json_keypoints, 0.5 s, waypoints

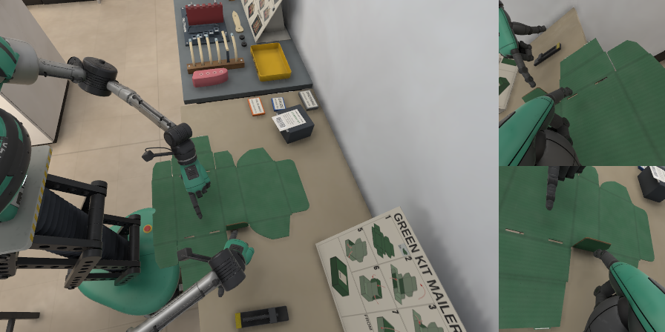R 501 -242 882, -14 -29 -95, 42 85 -32, 96, tips 17 -31 114, 27 143 97, 6 40 64, -10 38 59, -21 38 55. L 423 18 852, 0 5 -100, -22 98 5, 96, tips 17 25 117, 26 -137 104, 5 -38 72, -10 -35 66, -21 -35 59. Base. Camera 515 -366 1645, 12 49 -86, 98 -20 2
{"right": {"points": [517.2, -207.2, 995.5, 476.4, -291.1, 900.4, 524.7, -192.4, 863.2], "thumb": [16.8, -31.4, 113.6], "index": [27.2, 143.0, 96.9], "middle": [5.6, 40.3, 63.8], "ring": [-9.9, 37.6, 58.9], "little": [-21.1, 37.8, 54.8]}, "left": {"points": [423.1, 12.3, 972.3, 410.2, 74.4, 855.1, 435.2, -38.7, 849.8], "thumb": [17.1, 25.5, 117.3], "index": [25.7, -137.5, 103.6], "middle": [5.4, -38.5, 71.9], "ring": [-10.0, -35.1, 65.5], "little": [-20.7, -34.6, 59.1]}, "base": [0.0, 0.0, 0.000]}

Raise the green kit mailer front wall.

{"right": {"points": [399.5, -206.3, 993.6, 332.7, -278.4, 903.5, 406.2, -199.6, 860.7], "thumb": [16.9, -31.3, 113.6], "index": [27.1, 143.1, 96.8], "middle": [5.6, 40.3, 63.7], "ring": [-10.0, 37.5, 59.0], "little": [-20.5, 38.0, 54.7]}, "left": {"points": [422.4, 12.1, 972.6, 410.5, 69.4, 855.1, 433.5, -34.0, 850.2], "thumb": [14.5, 4.4, 124.1], "index": [21.3, -96.3, 125.6], "middle": [4.4, -96.5, 124.9], "ring": [-12.1, -97.1, 121.9], "little": [-27.9, -94.6, 107.6]}, "base": [0.1, -0.1, 0.000]}
